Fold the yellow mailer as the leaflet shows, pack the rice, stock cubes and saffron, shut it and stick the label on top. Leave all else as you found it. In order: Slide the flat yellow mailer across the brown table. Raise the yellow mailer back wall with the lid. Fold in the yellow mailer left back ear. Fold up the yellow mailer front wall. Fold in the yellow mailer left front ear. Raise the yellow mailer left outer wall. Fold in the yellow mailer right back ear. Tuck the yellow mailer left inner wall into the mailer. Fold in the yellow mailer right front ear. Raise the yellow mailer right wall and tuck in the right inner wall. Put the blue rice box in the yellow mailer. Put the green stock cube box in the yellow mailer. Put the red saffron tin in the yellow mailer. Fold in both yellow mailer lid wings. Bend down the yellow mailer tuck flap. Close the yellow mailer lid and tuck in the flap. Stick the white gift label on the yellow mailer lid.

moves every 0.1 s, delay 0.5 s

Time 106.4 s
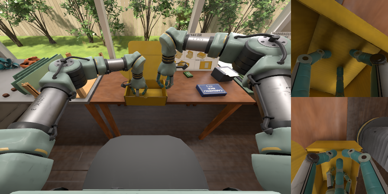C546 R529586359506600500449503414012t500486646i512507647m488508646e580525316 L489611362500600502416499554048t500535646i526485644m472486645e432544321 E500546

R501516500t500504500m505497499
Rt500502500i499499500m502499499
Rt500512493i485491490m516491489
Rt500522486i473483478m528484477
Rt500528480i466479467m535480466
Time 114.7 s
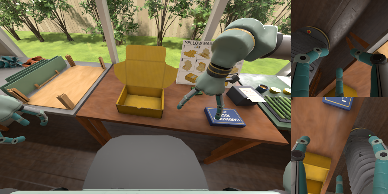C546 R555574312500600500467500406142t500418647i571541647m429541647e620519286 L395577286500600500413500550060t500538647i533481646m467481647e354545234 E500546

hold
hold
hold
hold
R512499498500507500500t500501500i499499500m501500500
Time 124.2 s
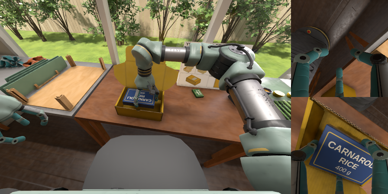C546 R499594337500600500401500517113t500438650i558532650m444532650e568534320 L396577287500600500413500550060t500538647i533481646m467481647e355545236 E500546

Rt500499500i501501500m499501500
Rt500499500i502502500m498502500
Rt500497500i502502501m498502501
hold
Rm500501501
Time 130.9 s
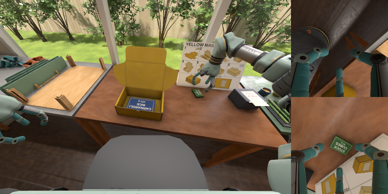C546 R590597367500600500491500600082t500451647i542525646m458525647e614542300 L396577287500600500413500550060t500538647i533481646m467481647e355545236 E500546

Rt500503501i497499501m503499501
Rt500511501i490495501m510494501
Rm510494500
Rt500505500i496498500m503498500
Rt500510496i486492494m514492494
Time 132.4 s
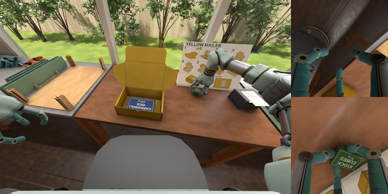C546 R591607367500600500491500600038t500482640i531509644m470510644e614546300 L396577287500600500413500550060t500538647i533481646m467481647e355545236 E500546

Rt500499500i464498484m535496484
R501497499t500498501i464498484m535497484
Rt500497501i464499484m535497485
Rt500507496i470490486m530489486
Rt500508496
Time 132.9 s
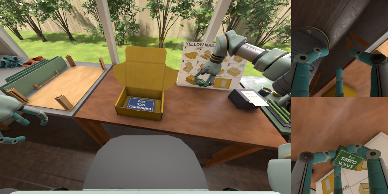C546 R591588367500600500491500600038t500481641i530510645m470511645e613535300 L396577287500600500413500550060t500538647i533481646m467481647e355545236 E500546

Rt500508496i469489485m531489485
R499496498500499500500i468491485m532491485
R494483492500495500500t500507497
R486469484500490500500
R475469471500485500500
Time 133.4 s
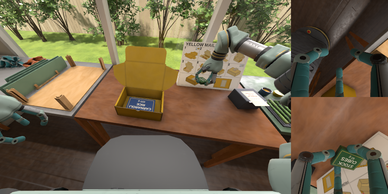C546 R591587367500600500491500600039t500481641i530509645m470509645e613535300 L396577287500600500413500550060t500538647i533481646m467481647e355545236 E500546

R464478460500481500500i467492485
R457491453500480501500e512493487
R454496450500479501500e510497490
R454498449500479501500i467493485m532492485
R453499448499479500500
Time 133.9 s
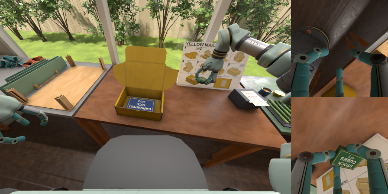C546 R589583365500600500487500599039t500481641i531509645m469509645e613533299 L396577287500600500413500550060t500538647i533481646m467481647e355545235 E500546

R453499449499479500500
R451499452499479500500m533492485
R447499460499479501500
R442499470499479501500t500506497
R438499485499479501500
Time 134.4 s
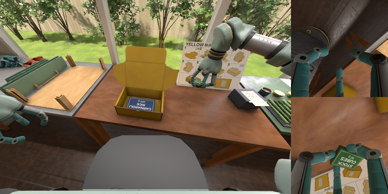C546 R571578346500600501458499591039t500481641i531509645m469509645e618529294 L396577287500600500413500550060t500538647i533481646m467481647e355545236 E500546

R435499497500479501500m533493485
R433499506500479501500i467493485
R433499510500479501500
R433499510500479500500
R434499510500479500500
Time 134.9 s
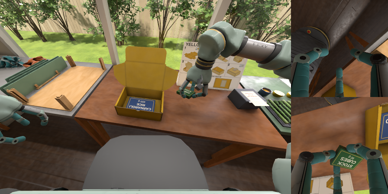C546 R550578330501600500433500575039t500481641i531509645m469509645e611529300 L396577287500600500413500550060t500538647i533481646m467481647e355545236 E500546

R434499510500479500500i466494485
R434498511500480501500
R434498511501480501500
R435500511501480501500m534493485
R440509509501483501500
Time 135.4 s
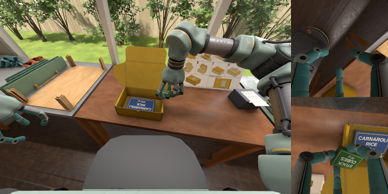C546 R523578332501600500415501552039t500481641i531509645m469509645e587527313 L396577287500600500413500550060t500538647i533481646m467481647e355545236 E500546

R449519508501487501500
R466532505
R483541502
R496547500500499500500
R501548498t500505498m534494485
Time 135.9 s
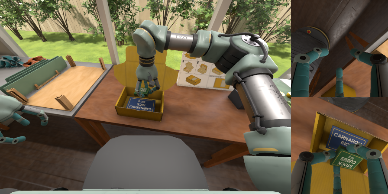C546 R499578336501600499404501528039t500481641i531509645m469509645e566525318 L396577287500600500413500550060t500538647i533481646m467481647e355545236 E500546

R501539499
R500529498t500504498i475491489m526491489
R500515499t500501500i490498498m510498498
R501507499t500499500i500501500m499500500
Rt500499499i501502500m498502500
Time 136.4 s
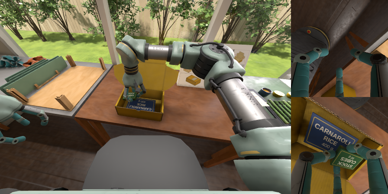C546 R485593339500600500401501517039t500481641i531509645m469509645e553536321 L396577287500600500413500550060t500538647i533481646m467481647e356545236 E500546

Rt500498499i502503500m498502500
Rt500496500i503503500m498503500
Rt500483504i509509501m492509501
Rt500482505i507510501m493511501
Rt500484504i503508501m497508501
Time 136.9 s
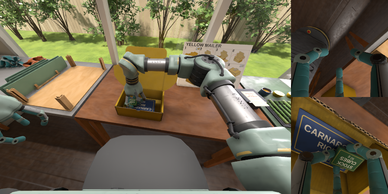C546 R485603339500600500401501517043t500479642i532509645m468509645e553541321 L396577287500600500413500550060t500538647i533481646m467481647e356545236 E500546

Rt500491502m500505501
Ri499502501
Ri499501500
Rt500499500
hold
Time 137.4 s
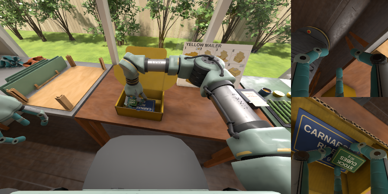C546 R485603339501600500401501517067t500463645i540519646m461519646e553541321 L396577287500600500413500550060t500538647i533481646m467481647e356545236 E500546

hold
R500476497i500501500 L501498499500502500500t500495500i496502500m504503500
R500453494 L501497499500503500500
R503433491 L501497499500505500500t500499500i499501500m501501500
R510432488 L500497499500505500500t500494498i492505498m508505498
R527445483 L500497499500505500500t500499500i499501500m501501500
R544462478500499500500 L501496499500505500500t500495499i494503499m506503499
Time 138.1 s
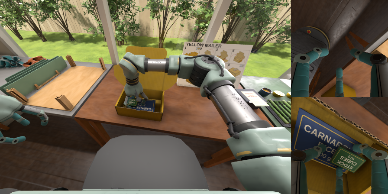C546 R485603339501600500401501517072t500456646i538522646m461522647e553541321 L396577287500600500413500550060t500538647i533481646m467481647e356545236 E500546

R558480475500497500500 L501496499500505500500t500502501i502499501m498498501
R565491473500494500500 L502496499500505500500
R568497472500491500500 L501497499500505500500
R568498472500489500500 L500497499500505500500
R568498472499488500500 L500497499500506501500m499500500
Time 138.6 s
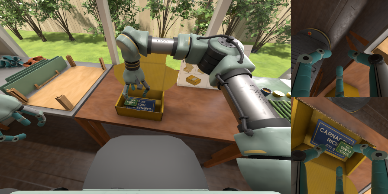C546 R491579334500600500401500517072t500456646i538522646m461522647e560525319 L396577287501600500417500556046t500531646i527485646m473485646e356544236 E500546

R567499472499487500500 L500497499500506501500
R568499472499487500500 L500496499500506501500
R568499472500487499500 L501496499500505500500
R568499471500487499500 L500496499500505500500
R568499471500487499500 L501497499500505500500
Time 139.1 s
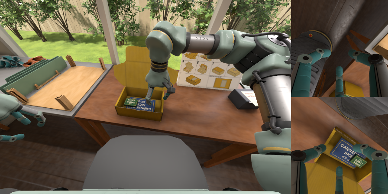C546 R515577324500600501400500507072t500456646i538522646m461522647e581524314 L396576287501600500421501561049t500533647i528484646m472483647e355544236 E500546

R568499472499487500500 L500497499500505500500
R568499472499488500500 L500497499500505500500
R568499472499488500500 L500496500500505500500
R567499472500487499500 L500497500500505500500
R567499472500487499500 L501497499501506500500
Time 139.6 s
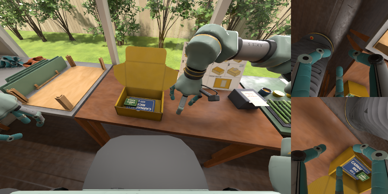C546 R542577313500600501401500489072t500456646i538522646m461522647e608525301 L395575287500600500426500567049t500533647i528484646m471483647e355544237 E500546

R567499472500487499500 L500497499501506500500
R567499472500487499500 L500497499500506500500
R567499472500487499500 L500497499500505500500
R567499472500487499500 L500497499500505500500
R564499474499488499500 L500497499500505500500
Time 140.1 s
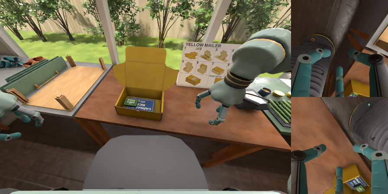C546 R571577302500600500405500470072t500456646i538522646m461522647e634529272 L395574287500600500431500572049t500533647i528484646m471484647e355544237 E500546

R546499480499491499500
R526499489
R509499496500498499500
hold
hold
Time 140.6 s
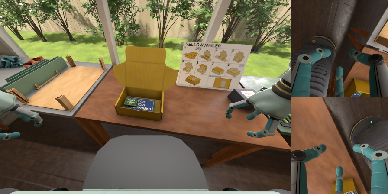C546 R598577291500600501412500453072t500456646i538522646m461522647e645541243 L395574287500600500437500578049t500533647i528484646m471484647e355544237 E500546

hold
hold
hold
L500498498
hold
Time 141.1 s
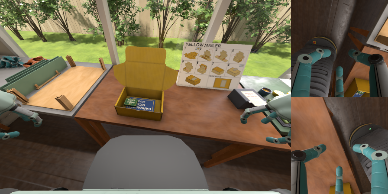C546 R605577288500600500414500449072t500456646i538522646m461522647e646544238 L395573287500600500438500579049t500533647i528484646m471484647e355543237 E500546

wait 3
B500501497
B500504490
B500508478
B499513465
B499517453
L498499498 B499521443
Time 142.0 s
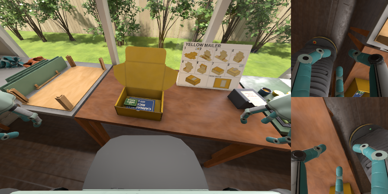C546 R605577288500600500414500449072t500456646i538522646m461522647e646544238 L395573287500600500438500579049t500533647i528484646m471484647e355543237 E500546

B500525434
B500528427
B500530421
B500531416
B500531413
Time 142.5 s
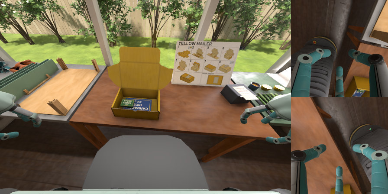C546 R605577288500600500414500449072t500456646i538522646m461522647e645544235 L395573287500600500438500579049t500533647i528484646m471484647e354543240 E500546

B500531414
B500531416
B500530419
B500528424
B500526432
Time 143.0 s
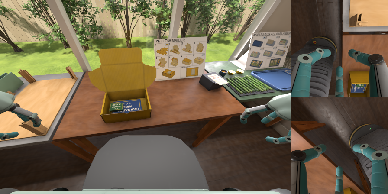C546 R605577289500600500414500449072t500456646i538522646m461522647e645544233 L395573287500600500438500579049t500533647i528484646m471484647e354543242 E500546

B500522441
B500518451
B499514462
B499510474
B500505486
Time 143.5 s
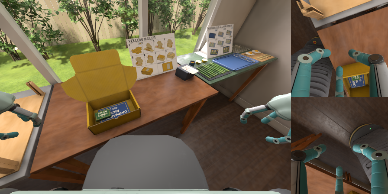C546 R605577289500600500414500449072t500456646i538522646m461522647e646544238 L395573287500600500438500579049t500533647i528484646m471484647e355543237 E500546

hold
hold
hold
hold
hold
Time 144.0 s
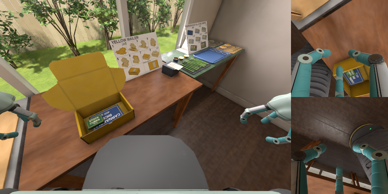C546 R605577288500600500414500449072t500456646i538522646m461522647e646544238 L395573287500600500438501579049t500533647i528484646m471484647e355543238 E500546

hold
hold
L486501513503500502500
L471504527505500504500
L458506538507500506500
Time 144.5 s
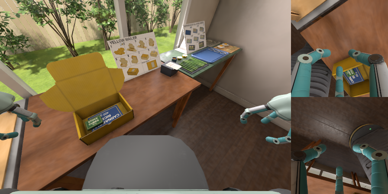C546 R605577288500600500414500449072t500456646i538522646m461522647e646544238 L395573287500600500438500579049t500533647i528484646m471484647e355543237 E500546

L453507542508500507500
L453507544509500507500
L455507546509500507500
L459506548509500507500
L462506551509500507500
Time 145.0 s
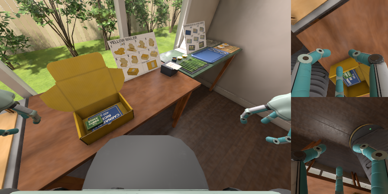C546 R605577288500600500414500449072t500456646i538522646m461522647e646544238 L388574294497600504438495579050t500533647i528484646m471484647e355544237 E500546

L466506554509500507500
L468507556510499507500
L471507557510499508500
L472507557510500508500e507490529
L472507557509500507500
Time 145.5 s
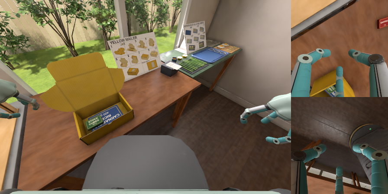C546 R605577288500600500414500449072t500456646i538522646m461522647e646544238 L370577313489598515439481577050t500533647i528484646m471484647e356543241 E500546

L472508557509500507500
L470511555509500507500
L469515554509500507500
L467519552508500505500
L468521548
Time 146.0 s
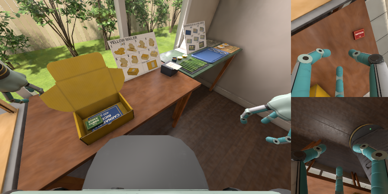C546 R605577288500600500414500449072t500456646i538522646m461522647e646544238 L357581336479594526442467574050t500533647i528484646m471484647e358539252 E500546

L476516534
L487508518502500501500
hold
L500498500
hold
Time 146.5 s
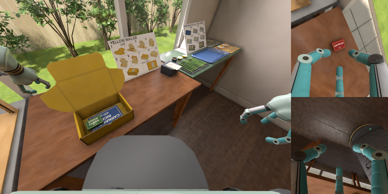C546 R605578288500600500414500449072t500456646i538522646m461522647e646544237 L344587358472590535444456570050t500533647i528484646m471484647e363540267 E500546

hold
hold
hold
L501498500
hold
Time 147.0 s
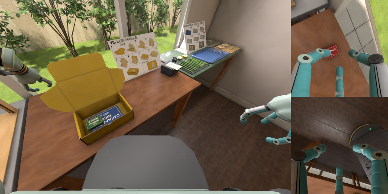C546 R605577288500600500414500449072t500456646i538522646m461522647e646544237 L341590362472589536445454569050t500533647i528484646m471484647e365540271 E500546

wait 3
Lt500497501i499500501m501500501
Lt500481502i495501503m499500505
Lt500460498i495500508m509505507
Lt500445487i487503507m513508507
Lt500453482i488503505m514509504
Lt500472485
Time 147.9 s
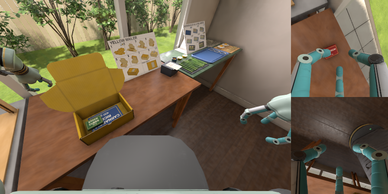C546 R605577288500600500414500449072t500456646i538522646m461522647e646544237 L341590363472589536445454569049t500532647i528484647m471483647e365540271 E500546

Li495502500
Lt500498499i497502499m503502499
Lt500506504i494505492m507504492
Lt500519511i497505476m504502476
Lt500527514i503503460m498498460
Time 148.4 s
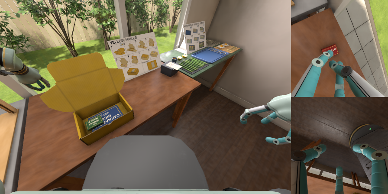C546 R605577288500600500414500449072t500456646i538522646m461522647e646544237 L341590363472589536445454569031t500471634i517485656m482491656e365540271 E500546

Lt500522510i508499465m492495465
Lt500516508
Lt500509504i501497488m499497487
Lt500506502i502498494m498498494
Lt500505501
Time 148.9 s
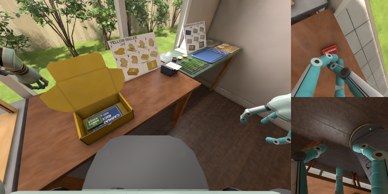C546 R605577288500600500414500449072t500456646i538522646m461522647e646544237 L341590363472589536445454569013t500479637i511494635m491497634e365540271 E500546

Re500504504 L497504504e505506509
L491513513
L485522521
L482528525
L484533522
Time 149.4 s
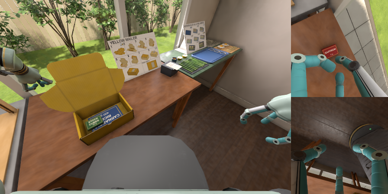C546 R605577288500600500414500449072t500456646i538522646m461522647e646544237 L341590363472589536445454569009t500499647i516490608m484491608e365540271 E500546

L488538515
L493537508
L497532503
L502522497
L507512490
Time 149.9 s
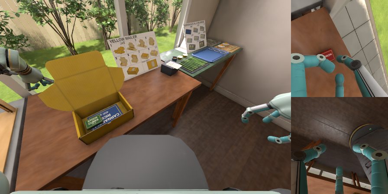C546 R605575288500600500414500449072t500456646i538522646m461522647e646543238 L336596370472589536444454570009t500500646i517490608m484491608e370543280 E500546

L514504481498500499500
L520499471495500496500
L526498464492500494500
L529498460490500492500
L530498459489500491500
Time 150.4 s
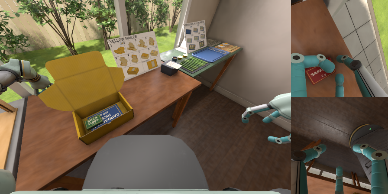C546 R605576288500600500414500449072t500456646i538522646m461522647e646544238 L335609371472589536445454569009t500500646i517490608m484491608e371549283 E500546

L530498458489500491500
L526489464490500492500
L518473475
L512457483
L511449485
